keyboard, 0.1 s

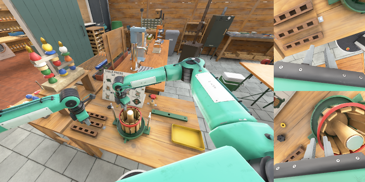R -92 522 401, 2 100 -2, 69 -3 -73, 20. L -298 507 286, 0 100 1, 69 0 -73, 27. Base. Camera 694, 0 67 74, 100 0 0

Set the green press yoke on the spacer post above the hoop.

R> d14 r4 w3 e2
